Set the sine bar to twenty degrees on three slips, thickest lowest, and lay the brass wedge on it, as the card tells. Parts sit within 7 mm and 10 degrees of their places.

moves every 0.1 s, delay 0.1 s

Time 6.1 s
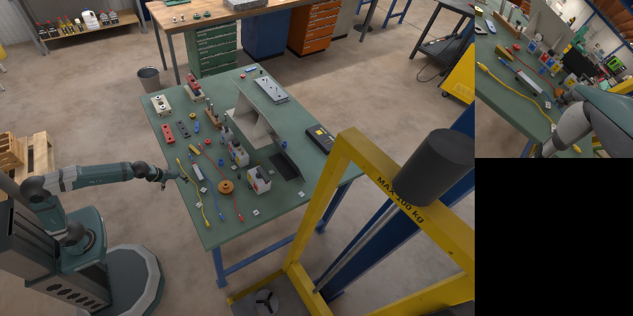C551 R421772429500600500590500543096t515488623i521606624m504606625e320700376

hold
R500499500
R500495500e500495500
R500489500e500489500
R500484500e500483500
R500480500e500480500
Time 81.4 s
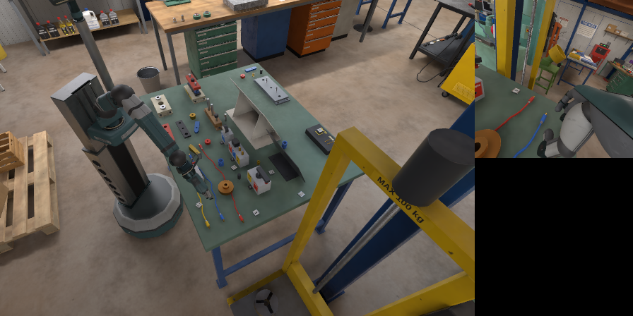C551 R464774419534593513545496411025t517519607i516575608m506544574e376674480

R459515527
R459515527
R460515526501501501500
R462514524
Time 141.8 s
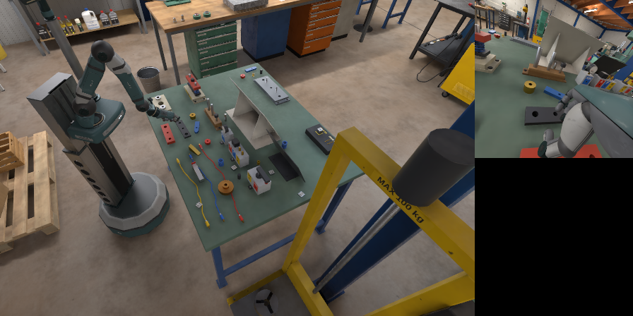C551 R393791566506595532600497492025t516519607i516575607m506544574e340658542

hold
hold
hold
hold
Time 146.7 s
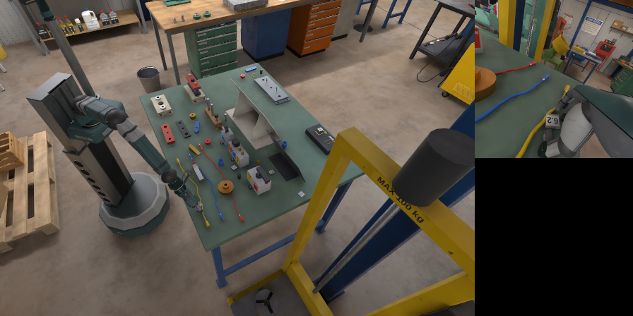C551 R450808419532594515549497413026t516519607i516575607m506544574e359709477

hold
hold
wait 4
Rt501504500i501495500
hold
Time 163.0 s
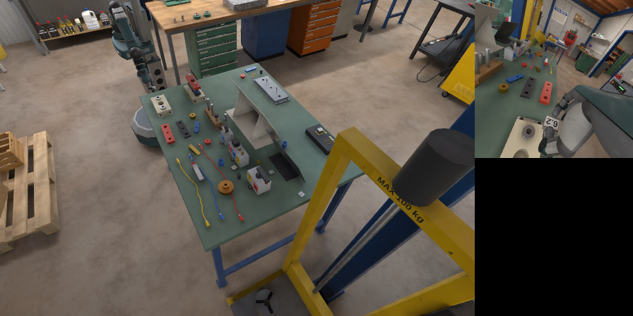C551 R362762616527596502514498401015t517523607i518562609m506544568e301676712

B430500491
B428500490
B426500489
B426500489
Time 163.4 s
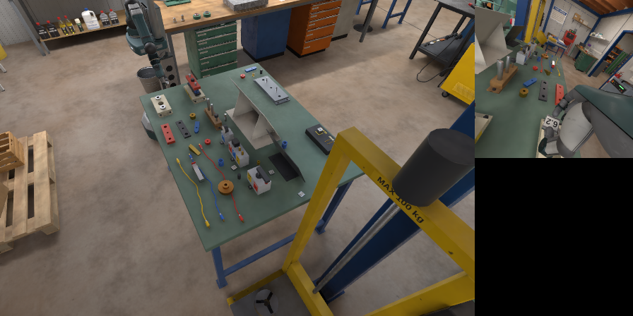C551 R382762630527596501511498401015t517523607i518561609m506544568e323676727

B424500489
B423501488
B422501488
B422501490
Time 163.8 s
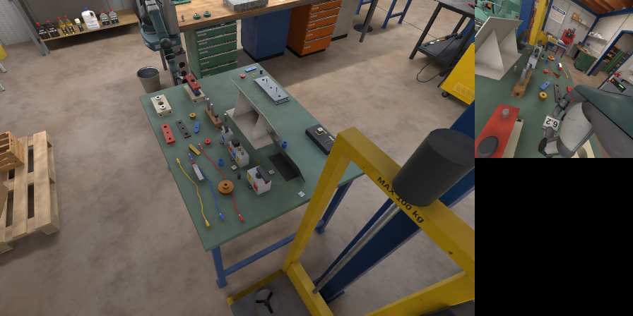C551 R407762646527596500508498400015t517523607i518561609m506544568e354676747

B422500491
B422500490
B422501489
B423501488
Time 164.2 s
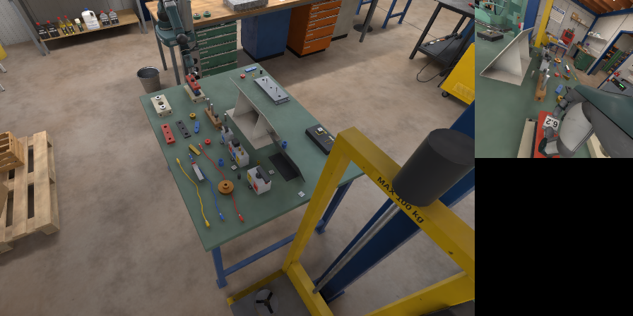C551 R428762659527596500506498400015t517523607i518561609m506544568e374676759

B425501490
B427501491
B428501491
B430500491
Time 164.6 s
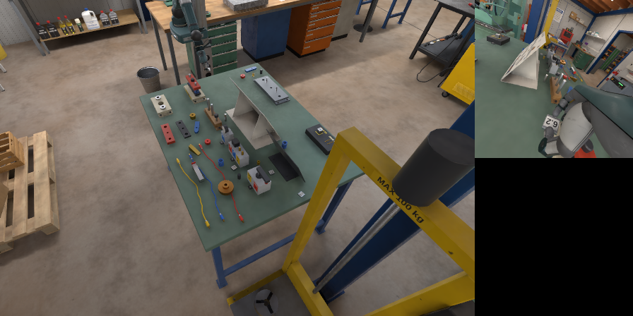C551 R450762672527596499502498400015t517523607i518561609m506544568e400676774

B432500492
B435501491
B438501490
B440500492
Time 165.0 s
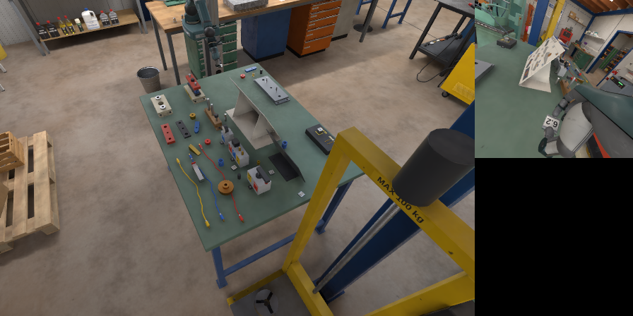C551 R471762683527596498500498400015t517523607i518561609m506544568e424676787

B444500494
B447500493
B452500492
B455500494
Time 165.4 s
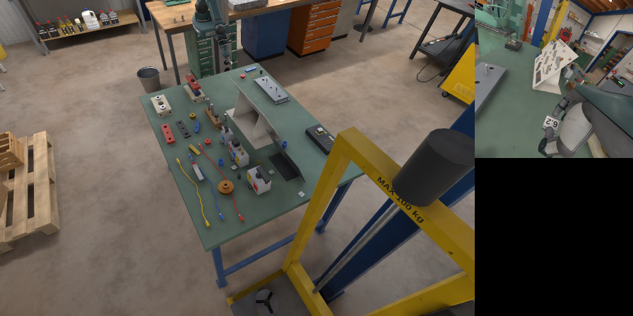C551 R490762692527596497498498400015t517523607i518561609m506544568e448676799

B460500494
B464500495
B468500495
B473500496
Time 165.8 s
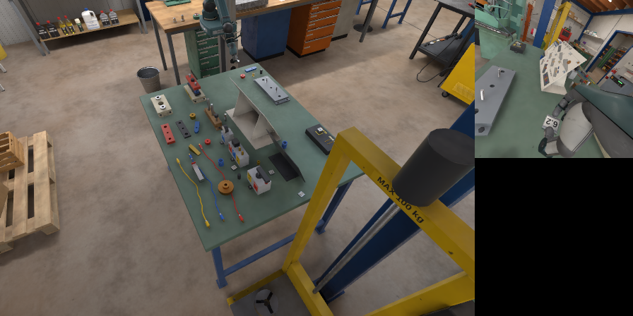C551 R501762698527596497496498400015t517523607i518561609m506544568e458676804

B478500496
B482500497
B487500498
B492500499
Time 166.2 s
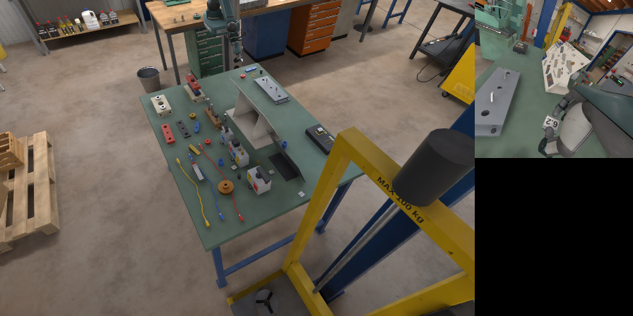C551 R508762701527596497495498400015t517523607i518561609m506544568e468676808

hold
B497500498
B493500494
B487500489
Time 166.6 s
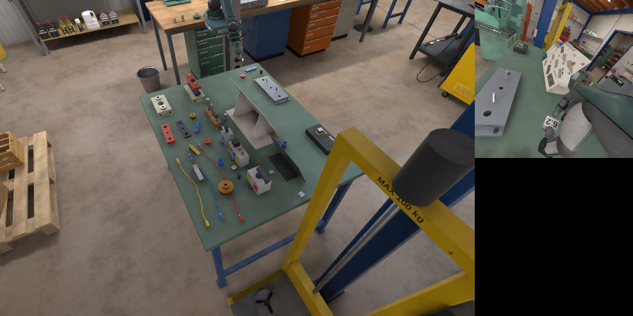C551 R508762701527596497494498400015t517523607i518561609m506544568e469676809

B482500485
B478501480
R499500500 B473501475
B468501472
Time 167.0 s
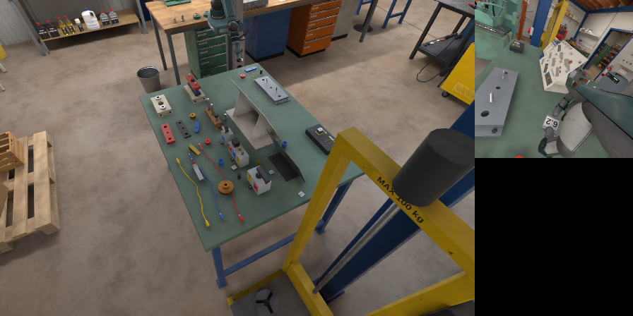C551 R506762702527596495490498401015t517523607i518561609m506544568e472676811

B463501470
R501499501 B458501464
B454502460
R499499500 B450502456
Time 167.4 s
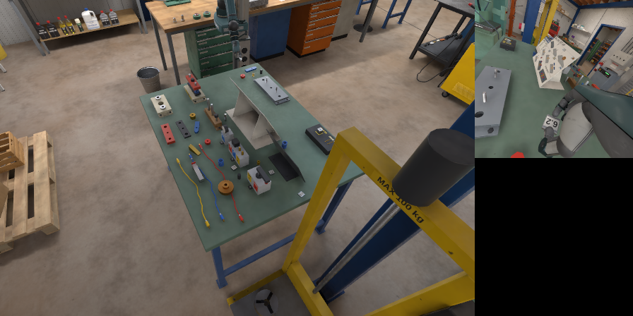C551 R504762704526596493480498402015t517523607i518561609m506544568e480676815

B446502453
B442503450
B439503446
R499500501 B436503445
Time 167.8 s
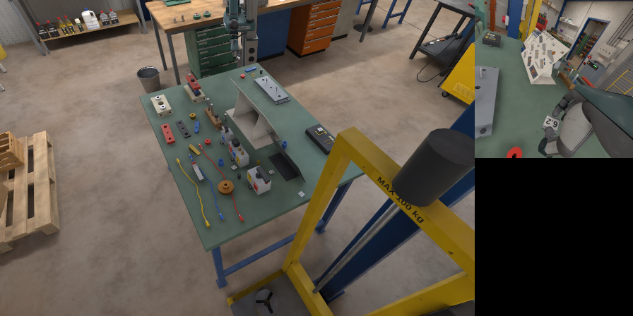C551 R500762708525596489466498406015t517523607i518561609m506544568e492676821

B433504443
R500500500 B430504439
B428504438
B427504438
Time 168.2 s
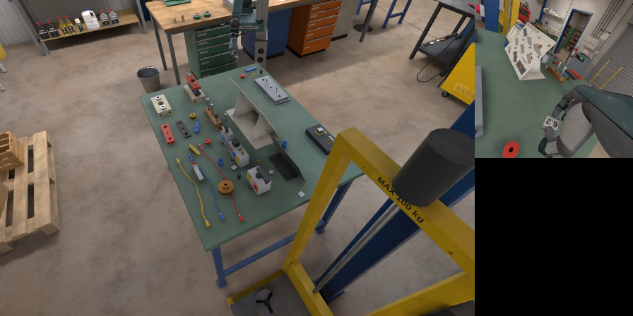C551 R497762713523596485451498413015t517523607i518561609m506544568e508675826

B425505435
B424505434
B423505434
B422505434
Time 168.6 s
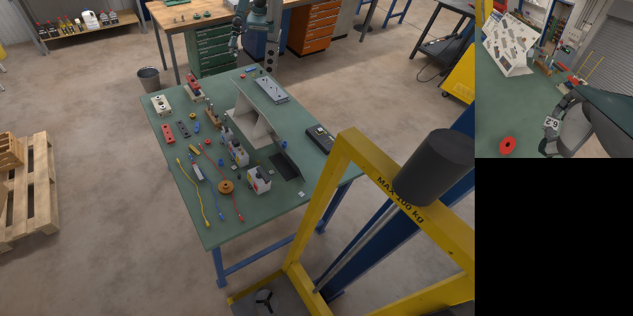C551 R495762719519596481435498424015t517523607i518561609m506544568e527676828

B422505433
B423506433
B424506434
B424505436
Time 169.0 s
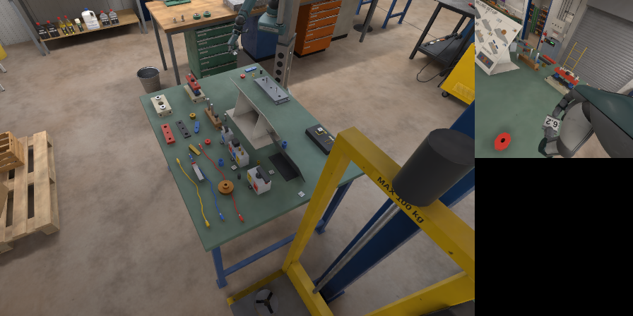C551 R493762727515596477419498441015t517523607i518561609m506544568e551676825

B425505439
B427505438
B429505439
B431505442
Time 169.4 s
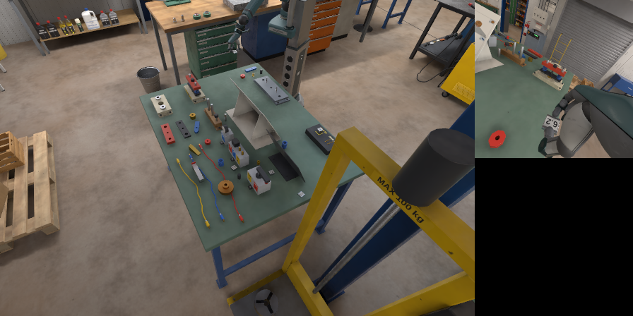C551 R494762733510596475410498457015t517523607i518561609m506544568e569675818

B434504444
B437504448
B440504451
B444503454
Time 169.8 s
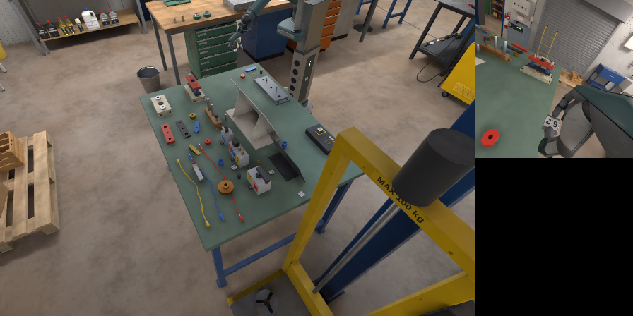C551 R495762739506596473404498473015t517523607i518561609m506544568e583675810

B448503459
R500500500 B451502462
B455502466
B460501470
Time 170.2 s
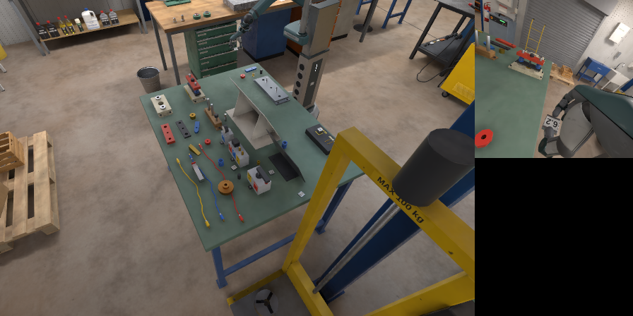C551 R496762742502596473401498485015t517523607i518561609m506544568e593676802

B465501473
B469501477
R500499500 B474501481
R501499498 B479500487
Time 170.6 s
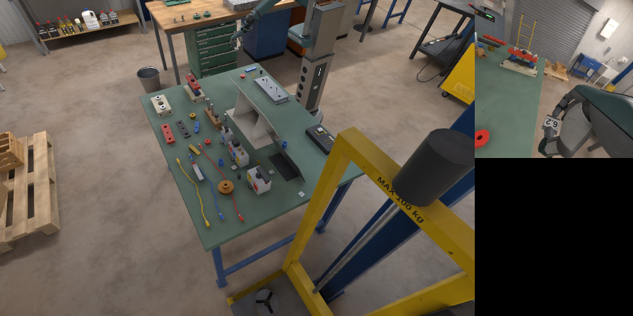C551 R497762745500596473400498493015t517523607i518561609m506544568e598676798

B484500490
B489500492
R500500501 B494500495
B497500498
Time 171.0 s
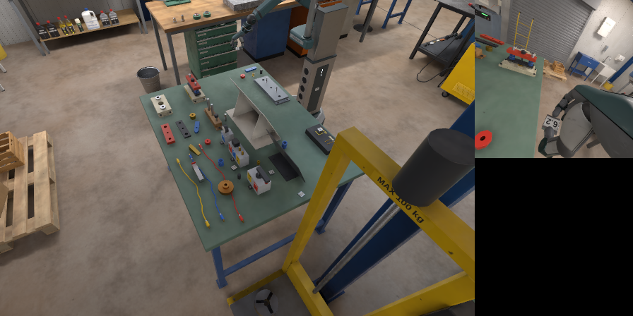C551 R499762743500596473400498495015t517523607i518561609m506544568e602676793

R500500501 B494500500
B488500502
B480500506
B473500511
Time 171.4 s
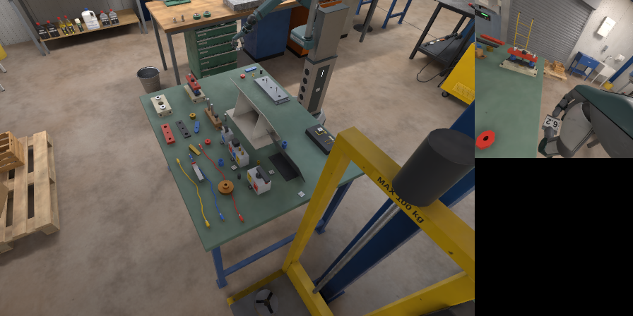C551 R500762741500596472400498495015t517523607i518561609m506544568e603676791

B466500515
B460499518
B454499520
R501499499 B449499521
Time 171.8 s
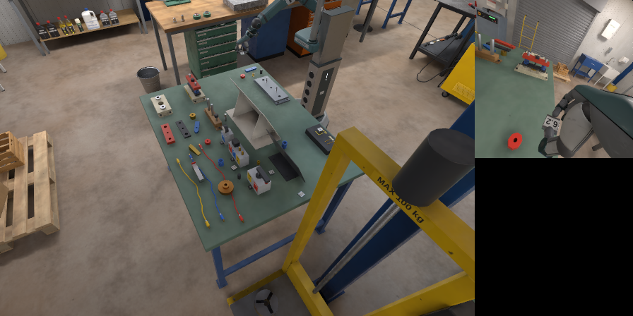C551 R510762722501596472400498492015t517523607i518561609m506544568e610676778

B444498522
B439498524
B435498523
B431498523
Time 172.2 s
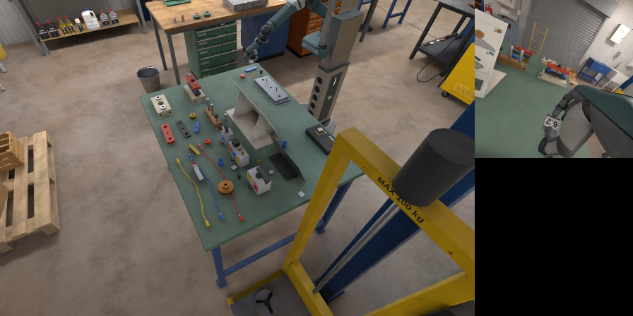C551 R529762688502596473401498485015t517523607i518561609m506544568e627675747

B429497525
R501500499 B427497525
B425498523
B424498522
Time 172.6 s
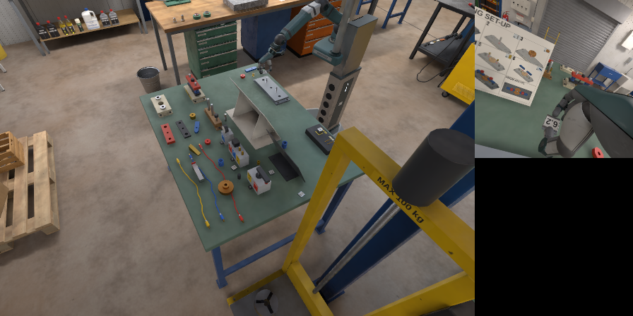C551 R551762655504596473402498479015t517523607i518561609m506544568e641676725

B424498524
B425497525
B426498523
B428498521
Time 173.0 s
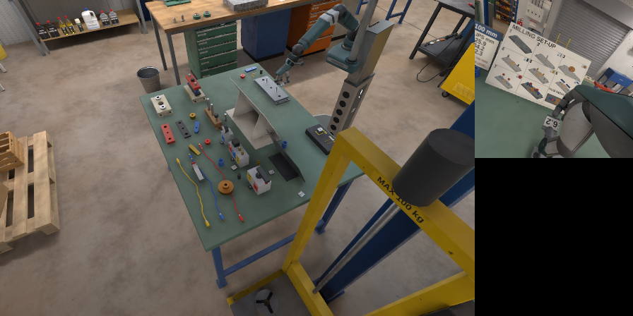C551 R578762619506596473404498471015t517523607i518561609m506544568e663676696

B430498521
B434498522
B437498519
R499499502 B442498517
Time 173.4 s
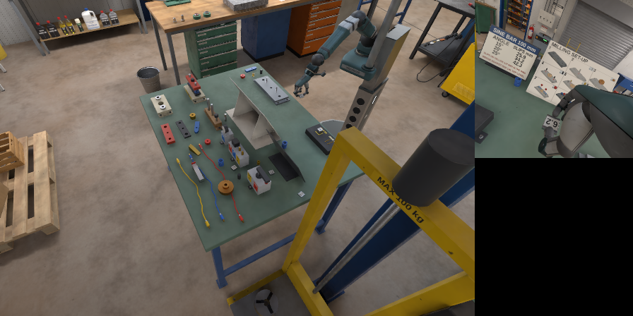C551 R608762585508596474406498465015t517523607i518561609m506544568e691676664

B446499516
B452499514
B457499513
B463499512
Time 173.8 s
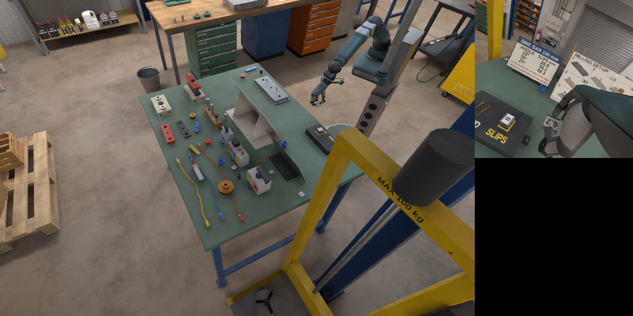C551 R627762567509596474408498461015t517523607i518561609m506544568e704676651

B470499508
B477499506
B484499504
B490499503
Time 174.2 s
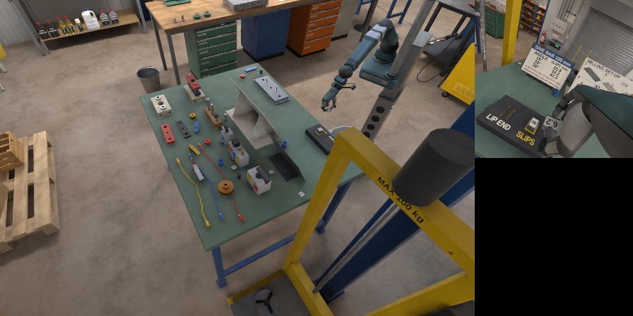C551 R639762556510596474409498459015t517523607i518561609m506544568e715676641

hold
hold
hold
hold
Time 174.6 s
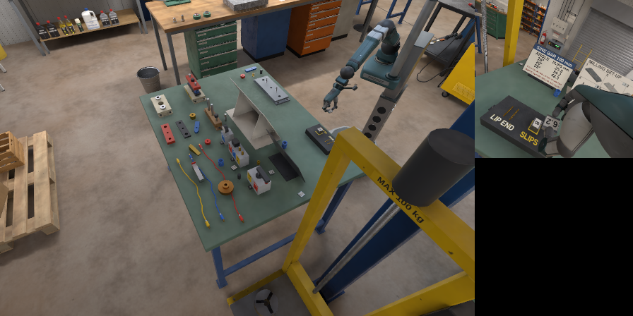C551 R640762555510596474409498459015t517523607i518561609m506544568e717676639

hold
hold
hold
hold
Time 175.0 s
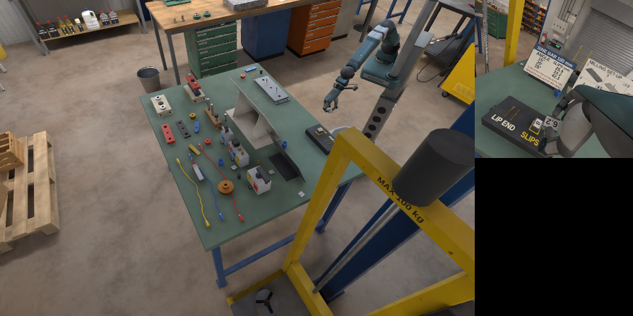C551 R640762554510596474409498458015t517523607i518561609m506544568e717676639

R493511497 B500500500
R485523495500501500500
R478534492500502500500t499502498
R475537491500502500500
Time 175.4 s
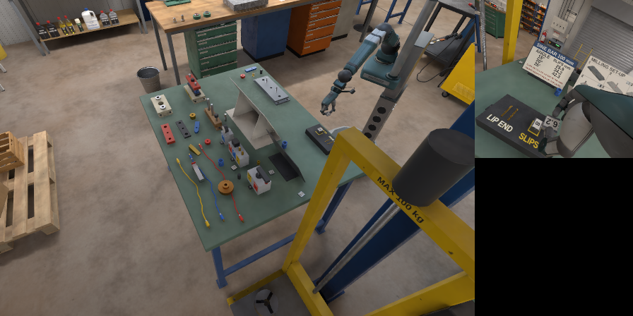C551 R635770552510596474409498459015t517523607i518561609m506544568e713683636

R479532493
R485523495
R492512497499501500500i501495498m500500499
Ri501496499
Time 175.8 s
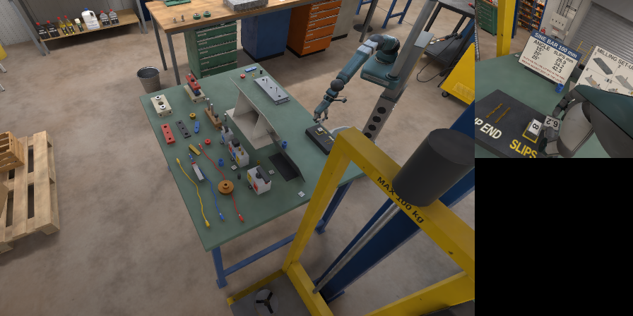C551 R629780550510596475408499460015t517523607i518562609m506544568e708694633

Ri501496498
hold
Rm500500501
hold
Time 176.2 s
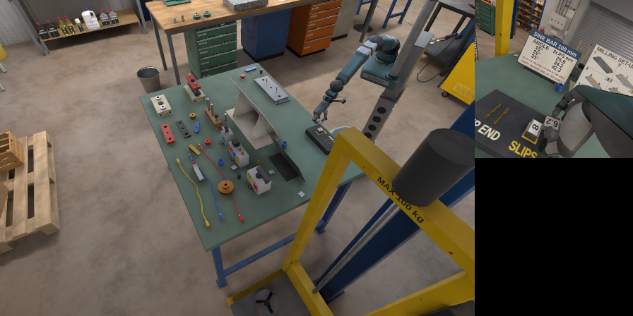C551 R628781550510596474408499461015t517523607i518562609m506544567e708696632

hold
R503506493499500500500
R506513486498500500500
R506519486
R503518492499500500500
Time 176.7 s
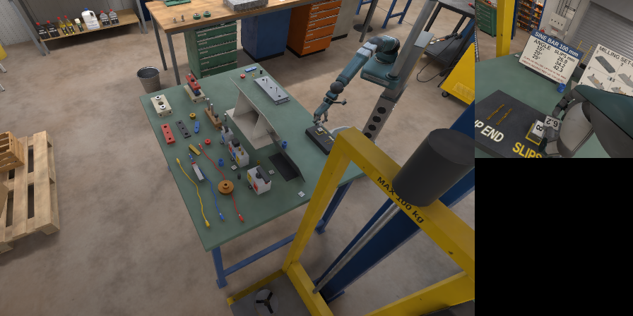C551 R629783547510596473408498461015t517523607i518562609m506544568e708698631

R501515497
R501512500
R500507500
hold
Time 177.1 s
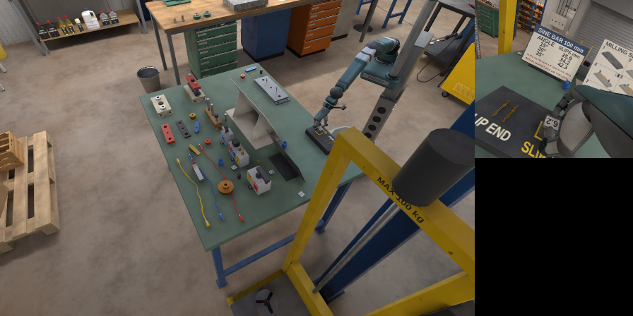C551 R630791545510595472408498461015t517523607i518562609m506544568e707703629

hold
Rt500501500i500497499
Ri500499500
Rt500499500i500501500
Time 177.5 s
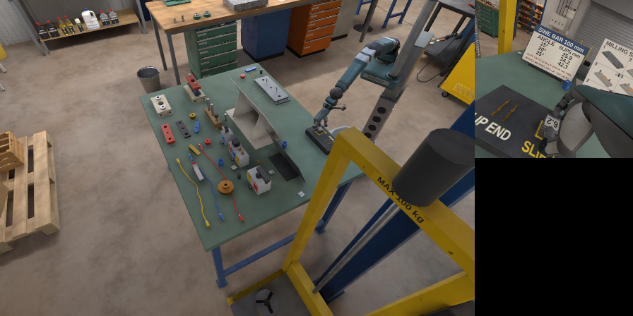C551 R630791545510595472408498461015t517523607i518562609m506544568e707703629

Rt500496501i500503500
Rt498494501i499506500
Rt499492501i499514499m500500503
Rt500497499i499511499m500499505
